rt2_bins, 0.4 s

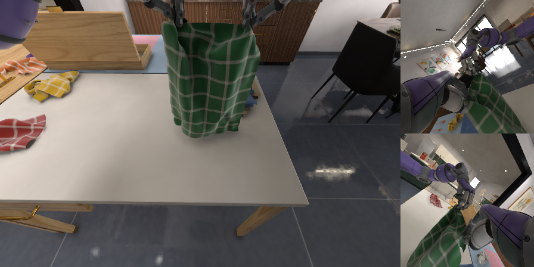R 552 -101 1155, 23 35 -91, 31 86 41, 0, tips 15 42 123, 21 52 126, 3 48 124, -12 47 121. L 553 53 1155, 22 -35 -91, -30 86 -40, 0, tips 13 -58 116, 23 -55 125, 3 -54 124, -13 -51 122. Base. Head 0 50. Camera 181 0 1247, 64 0 -77, 0 -100 0

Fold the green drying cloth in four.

0 106 128 99 117 136 130 255 128 128 128 128 128 128 128 128 128 128 128 128 105 128 99 137 137 126 255 128 128 128 128 128 128 128 128 128 128 128 128 128 128 128 128 128
